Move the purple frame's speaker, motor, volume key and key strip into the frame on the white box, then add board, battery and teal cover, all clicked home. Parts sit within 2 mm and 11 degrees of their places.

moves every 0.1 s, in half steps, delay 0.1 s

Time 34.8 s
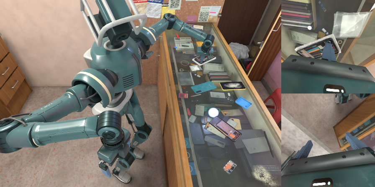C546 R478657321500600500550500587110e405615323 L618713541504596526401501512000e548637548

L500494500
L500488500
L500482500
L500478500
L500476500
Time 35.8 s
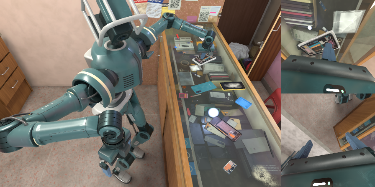C546 R479656322499600500550500587110e405615323 L618706541504597526401500513000e546636550

B499501495
B495502482
B490505465
B486508450
B483509441
B483509439
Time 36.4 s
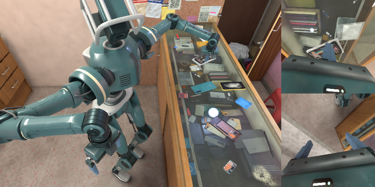C546 R462656325500600500560500580110e386615338 L626706527506597525403500524000e557636543

B485508446
B489506459
B494503478
B497502489
B497504483
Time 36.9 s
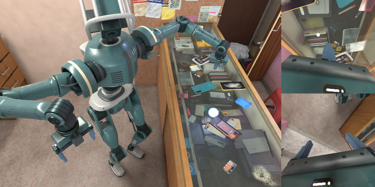C546 R441656333500600500571500570110e370615354 L633706508510597524408500538000e567636535

B495508465
B492512448
B490515440
B490515439
B491513446
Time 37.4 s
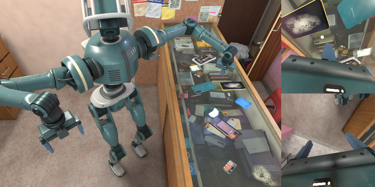C546 R424656344500600500582500558110e356615379 L642706486514597522415500553000e582636521

B493510459
B496506477
hold
hold
hold
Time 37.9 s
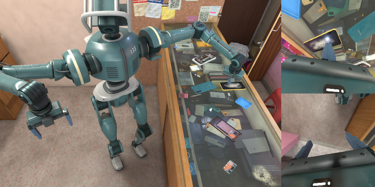C546 R414656353500600500587500549110e351615391 L646706471516597520421500561000e588636515

hold
hold
L495500487498508501510
L490500472498516501500
L482500453497526503500
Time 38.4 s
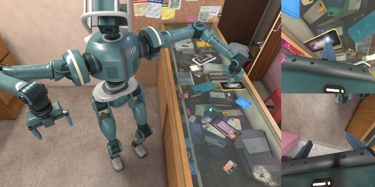C546 R414656353500600500587500549110e351615391 L645706469517597519423501564008e588636514

L476502434498538505500
L468502414496550506500
L461502397494558507500
L457500388495564509500
L457500383498566510500
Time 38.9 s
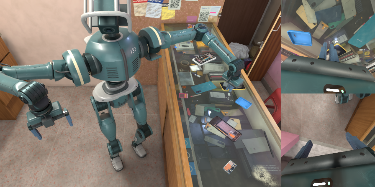C546 R414656353500600500587500549110e351615391 L637707448518598508457500590010e592638506

L457502382498568512500
L457502382498568512500
L457502383500566511500e514510416
L457500382502568510500e511504407
L457500382502568510500
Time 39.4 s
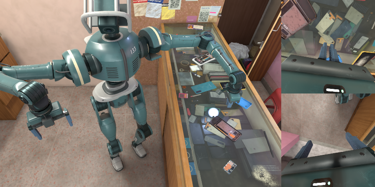C546 R414656353500600500587500549110e351615391 L625707416510599499519500598010e596641484

L458500385502566510500
L460500395503562507500
L466502408504554505500
L472504423504544505500
L478508438503536503500
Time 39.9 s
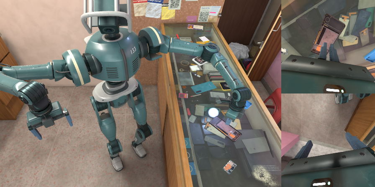C546 R414656353500600500587500549110e351615391 L615707388502600499569500573010e593644458

L486512461501524502500
L492516482501512502500
L498512494500504500500
hold
hold
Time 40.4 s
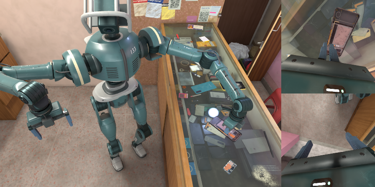C546 R414656353500600500587500549110e351615391 L612710380500600500579500561010e591646452

L502500499
hold
hold
hold
L498512501
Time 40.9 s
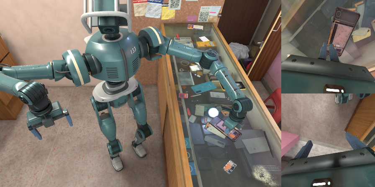C546 R414656353500600500587500549110e351615391 L612710380500600500579500561010e591646452

L498526501
L498532501
L499526498
L497516499
L497506497
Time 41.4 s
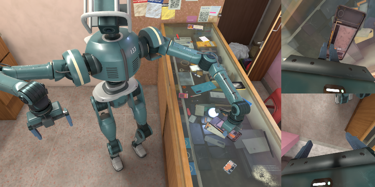C546 R414656353500600500587500549110e351615391 L612716380500600500579500562010e590649451

L497502497
L499504498
L500506500
L500510500
hold
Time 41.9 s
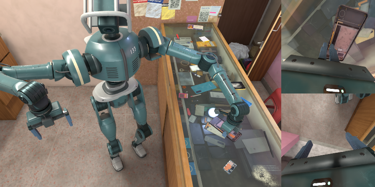C546 R414656353500600500587500549110e351615391 L611717379500600500579500562010e590649451

hold
L501510502501500502497
L503510503
hold
hold
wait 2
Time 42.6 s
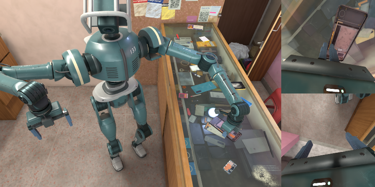C546 R414656353500600500587500549110e351615391 L611717380500600500579500562008e590649451

hold
L501510502502500499497
hold
hold
L500508500503500503500
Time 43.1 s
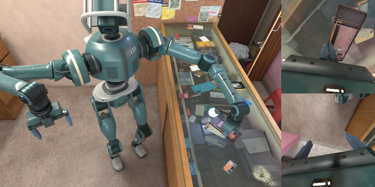C546 R414656353500600500587500549110e351615391 L612717380500600500579500562005e590649450

L500508500507500506506
L500508500508500508500
L500508500507500506500
L501508502509500505500
L501508502509500507500
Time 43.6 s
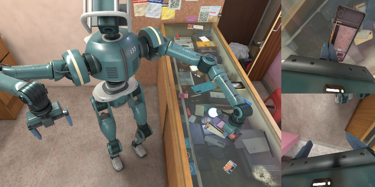C546 R414656353500600500587500549110e351615391 L612717380496600506579500562005e588649446

L501508502509500507500
L501506502509500507500
L501502502
L501498502
L501496502
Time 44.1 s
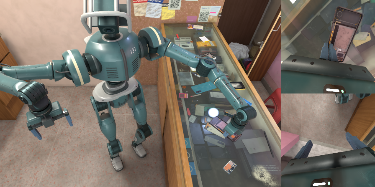C546 R414656353500600500587500549110e351615391 L611716380492599511579500561005e585649441

hold
hold
hold
L502486499
L501472502500498500500e508480503
L503458516500494500500
